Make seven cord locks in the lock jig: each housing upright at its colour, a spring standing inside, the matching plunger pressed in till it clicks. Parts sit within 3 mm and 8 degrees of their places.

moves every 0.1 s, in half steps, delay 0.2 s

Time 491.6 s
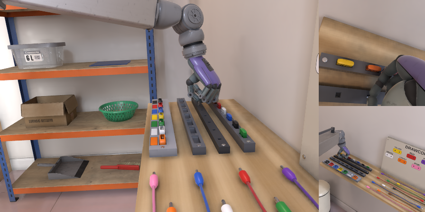C516 R524546420464592516581539456000t517540604i520553602m507534577r492529569l483531562e494484411

hold
R498494499
R496488498
R492482498
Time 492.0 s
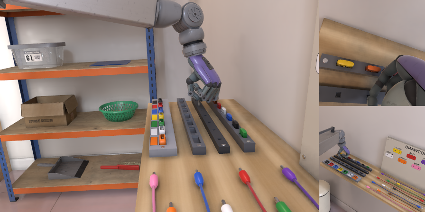C516 R524546420464592516581539456000t517540604i520553602m507534577r492529569l482531562e494483411

R484480496500498500500
R456478497500484500500
R428478496500470500500
R403484495500460500500
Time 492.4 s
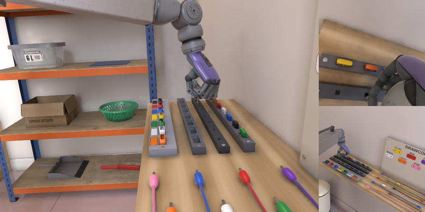C516 R522543420464592516581539456000t517540604i520553602m507534577r492529569l482531562e493481411

R397492494500458500500
R409500493500460500500
R426502495500462500500
R458502498502474501500
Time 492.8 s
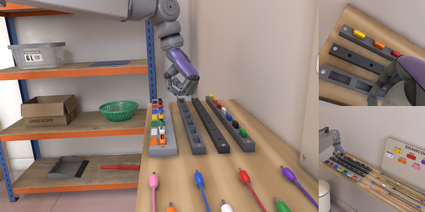C516 R506540419462592507589539476000t517540604i520553602m507534577r492529569l482531562e477479408

R483500498
hold
hold
hold
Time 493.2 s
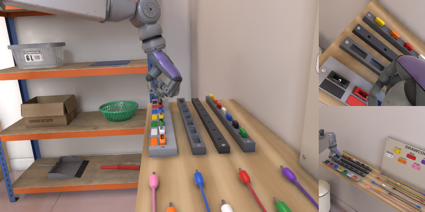C516 R496541418461592500592539493000t517540604i520553602m507534577r492529569l482531562e467479405

R500502500
R500506500
R500508500
R499506497
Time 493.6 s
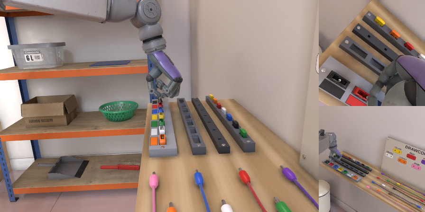C516 R496542418461592500592539493000t517540604i520553602m507534577r492529569l482531562e468479405

R498502495
R499498493
R499498493
hold
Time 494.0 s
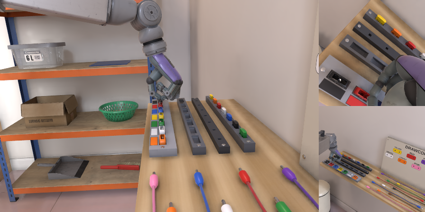C516 R497543417461592500592539493000t517540604i520553602m507534577r492529569l482531562e468480405

hold
hold
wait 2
R497496501
R498496499
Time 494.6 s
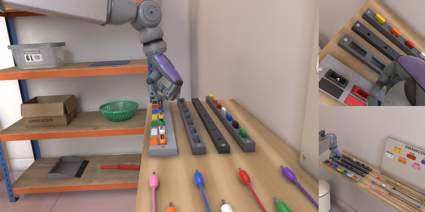C516 R497543417461592500592539493000t517540604i520553602m507534577r492529569l482531562e468481404

hold
R498498495
hold
hold
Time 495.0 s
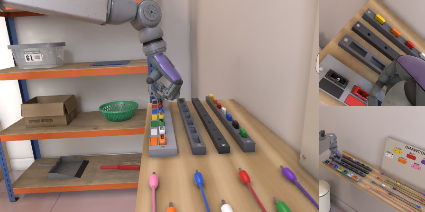C516 R497543417461592500592539493000t517540604i520553602m507534577r492529569l482531562e468480404

hold
R499500506
R500500513
R500502513
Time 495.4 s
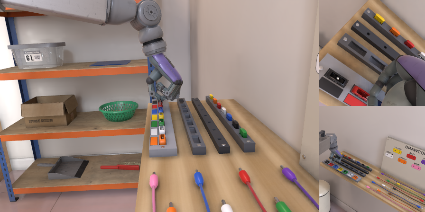C516 R496543417461592500592539493000t517540604i520553602m507534577r492529569l482531562e468480404

R499504506
R499504502
R497504501
R498504499
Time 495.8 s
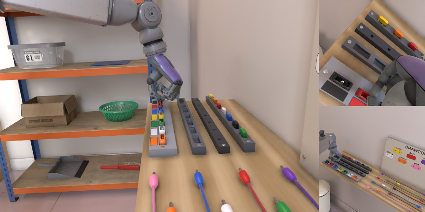C516 R497544419461592500592539493000t517540604i520553602m507534577r492529569l482531562e468481406

hold
hold
hold
R498498499
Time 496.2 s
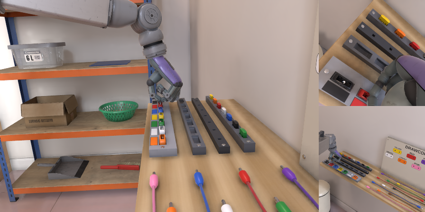C516 R497545419461592500592539493000t517540604i520553602m507534577r492529569l482531562e468482406

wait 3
R499496497
R498496499
hold
hold
R498500499
hold
hold
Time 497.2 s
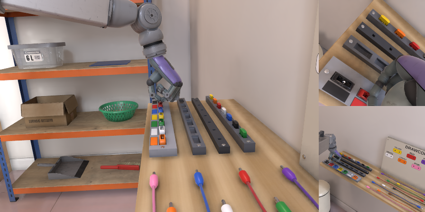C516 R497545419461592500592539493000t517540604i520553602m507534577r492529569l482531562e468482406

hold
Rt501501499i500501500m500501503r500501503l501500503
Rt500499500i499502501m500502504r500502505l500501506
Rt500495500i499505501m499502505
Rt500496500i499505501r499501503l500501505
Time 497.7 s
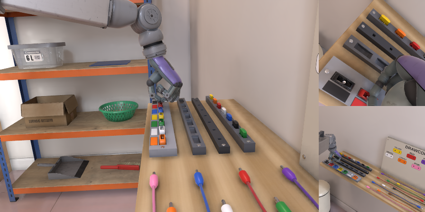C516 R496545419461592500592539493000t517540604i520553602m507534577r492529569l482531562e468482406

Rt500498500m500501503r499500503l500501504
Rm500501503l500501502
Rr500500502l501501502
Rm500500502r500500502l501501502
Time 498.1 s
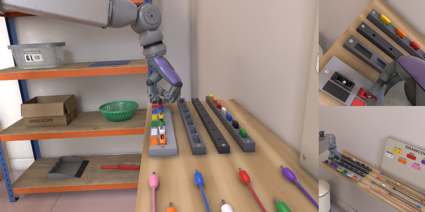C516 R496545419461592500592539493000t517537604i519558603m506536582r491531575l482531568e468482406

Rm500500502
hold
Rm500500502
hold
R500492500
R500486496
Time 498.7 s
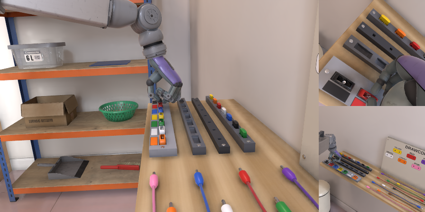C516 R496545419461592500592539493000t517537604i519559604m507536586r491531579l482532570e468482406

R505480478
R511480461
R510484467
R504492484
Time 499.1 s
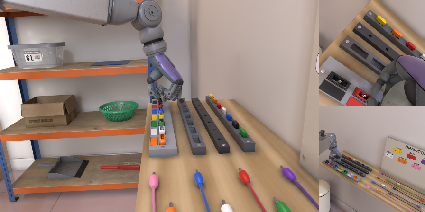C516 R497542417461592500592539493000t517537604i519559604m507536587r491531579l482532570e468480405

hold
hold
R503494495t500498500i500502500
R508490489499500497500t500497500i499503501
R523488469499500484500
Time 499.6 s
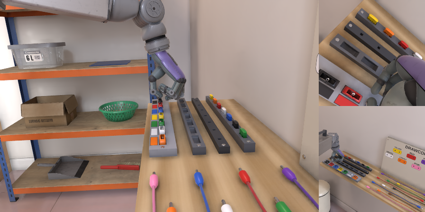C516 R498541414461592500592539493000t517537604i519559604m507536587r491531579l482532570e469479402

R538490448501500469500
R549492431500500462500i500501500
R556496423499500459500
R559498422500498457500
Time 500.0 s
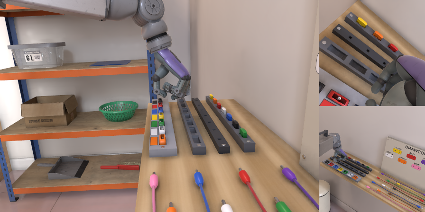C516 R503540409470595500595530493000t517535604i518561604m507536587r491531579l482532570e469478397

R559498420499498459500
R559498420499500472500
R564498421
R566498421500500496500
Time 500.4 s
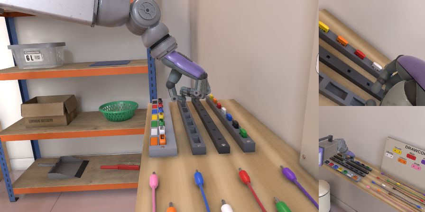C516 R516540394496600500600504494000t517534604i519562604m507536587r491531579l482532570e466482384

R565500423
R555506434
R544514446
R524522467
